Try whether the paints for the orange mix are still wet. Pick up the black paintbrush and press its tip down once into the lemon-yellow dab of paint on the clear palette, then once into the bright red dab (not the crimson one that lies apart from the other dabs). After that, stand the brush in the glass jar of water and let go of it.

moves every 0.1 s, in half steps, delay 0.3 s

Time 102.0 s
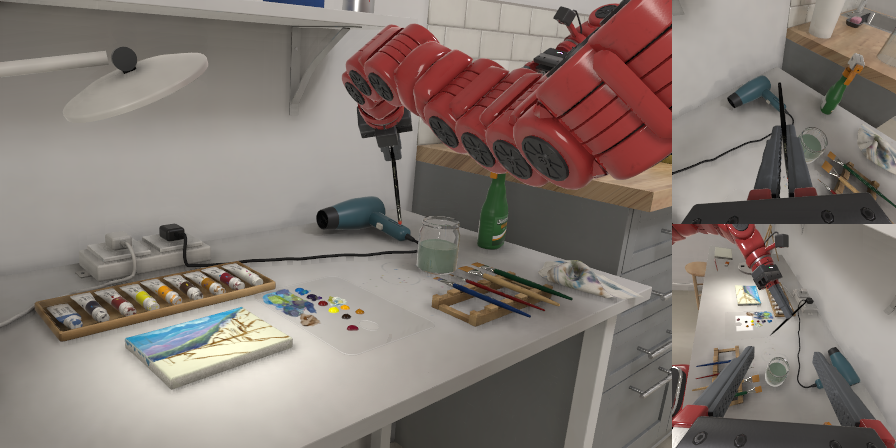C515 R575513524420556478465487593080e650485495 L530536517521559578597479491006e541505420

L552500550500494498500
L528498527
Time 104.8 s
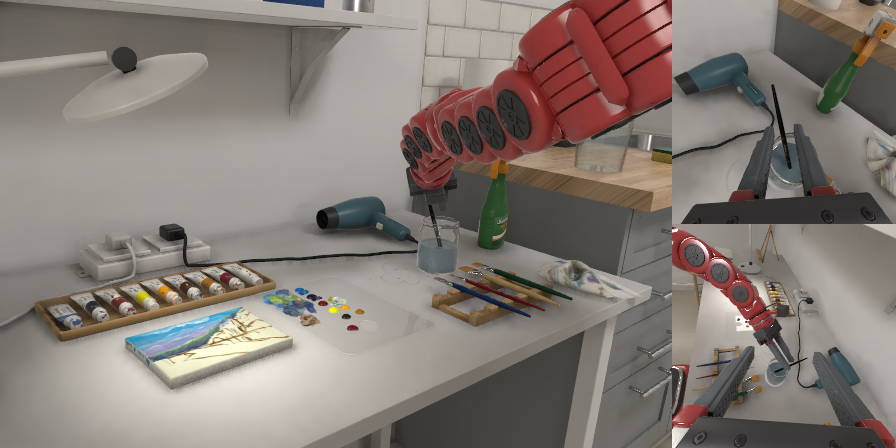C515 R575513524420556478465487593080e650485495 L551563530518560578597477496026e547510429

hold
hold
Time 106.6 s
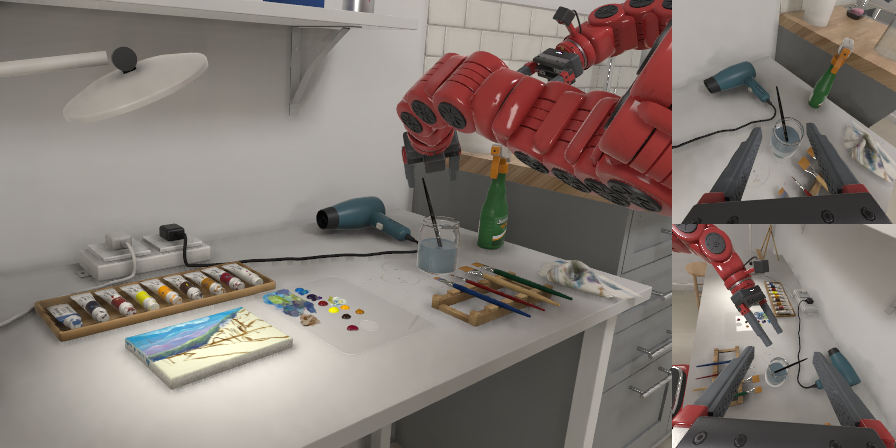C515 R575513524420556478465487593080e649485495 L546545512518560578597476496060e564511419

hold
hold
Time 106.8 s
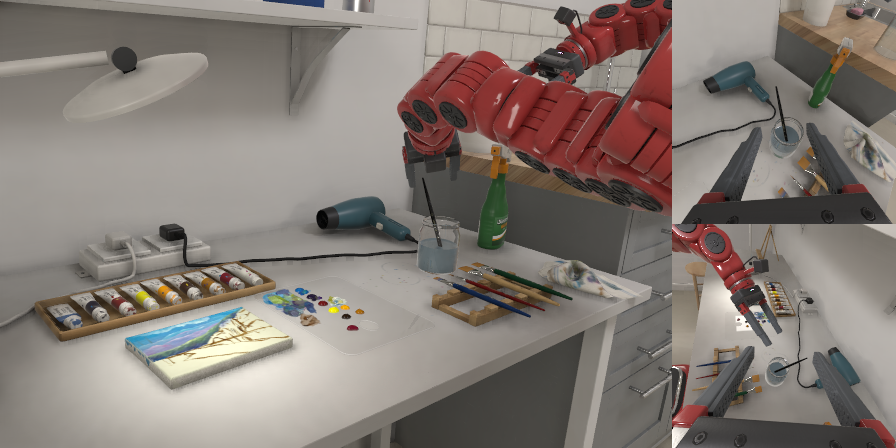C515 R575513524420556478465487593080e650485495 L547545512518560578597476495060e564511419

hold
hold
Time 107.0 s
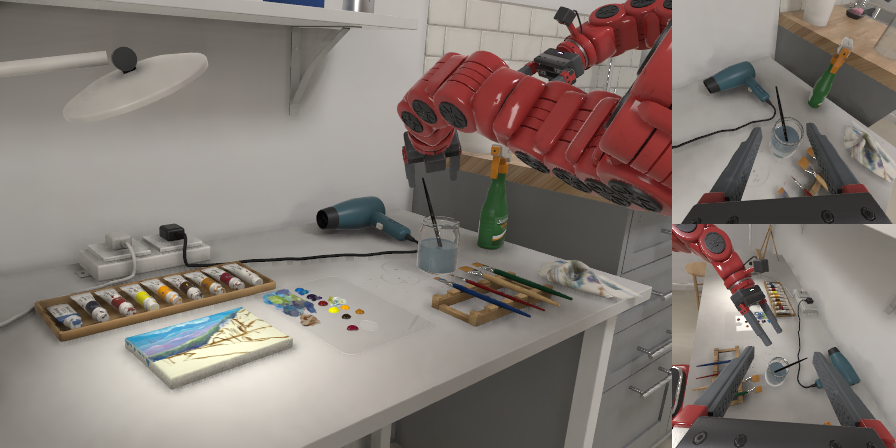C515 R575513524420556478465487593080e650485495 L546545512518560578597476495060e564511419

hold
hold
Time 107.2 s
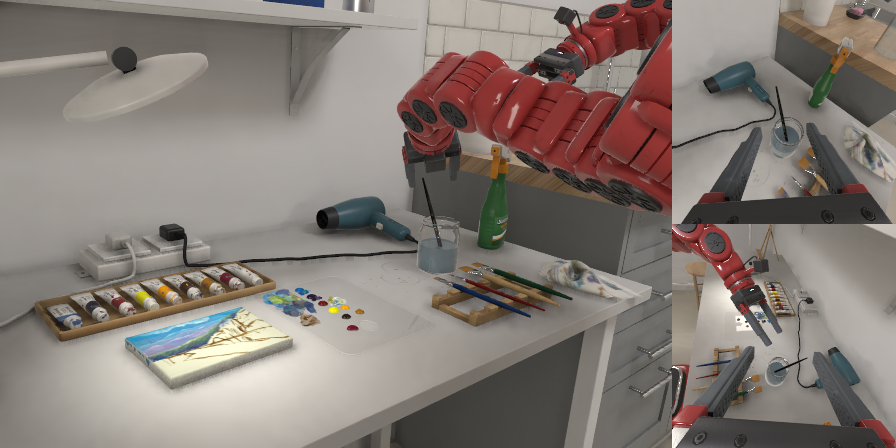C515 R575513524420556478465487593080e650485495 L547545512518560578597476495060e564511419

hold
hold
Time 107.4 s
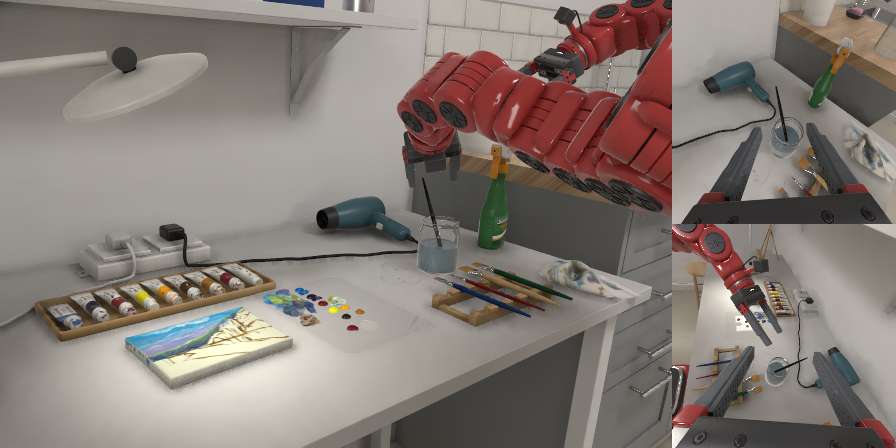C515 R575513524420556478465487593080e650485495 L547545512518560578597476495060e564511419

hold
hold
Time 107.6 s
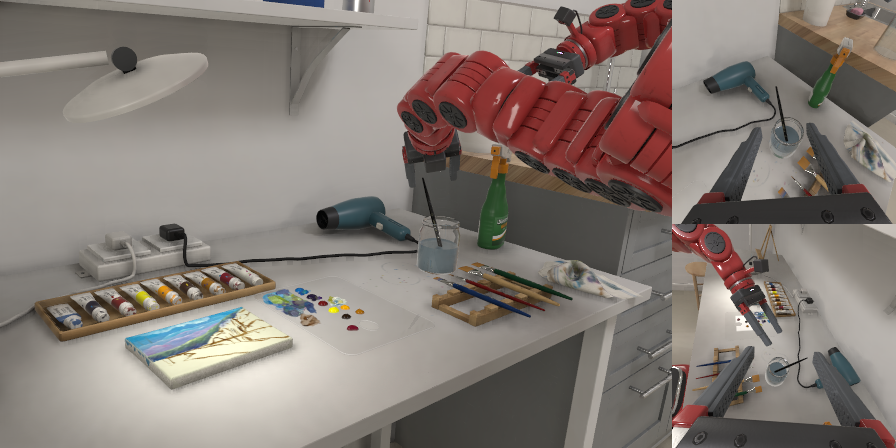C515 R575513524420556478465487593080e650485495 L547545512518560578597476495060e564511419

hold
hold
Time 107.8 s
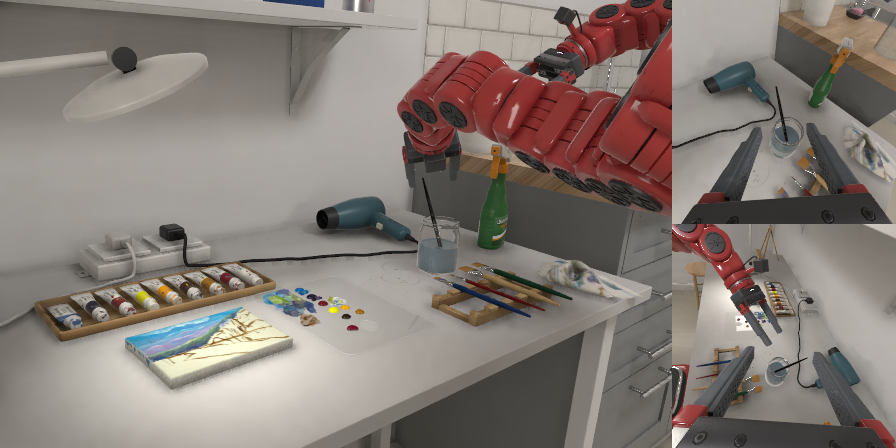C515 R575513524420556478465487593080e650485495 L547545512518560578597476495060e564511419

hold
hold
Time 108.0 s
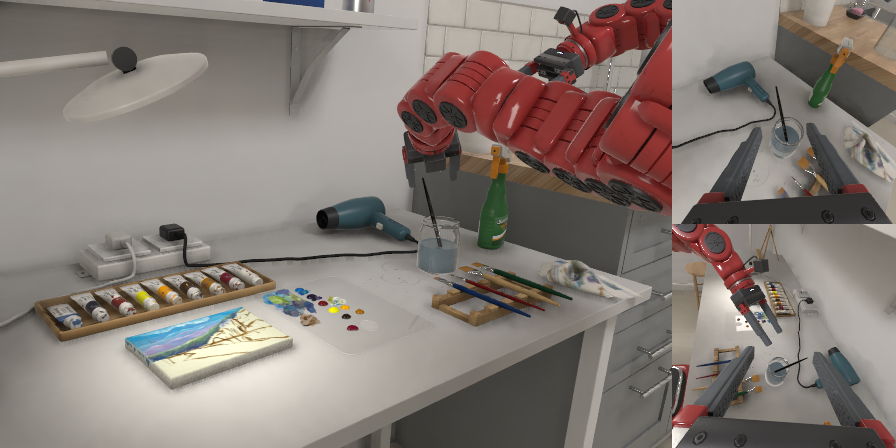C515 R575513524420556478465487593080e650485495 L547545512518560578597476495060e564510419

done
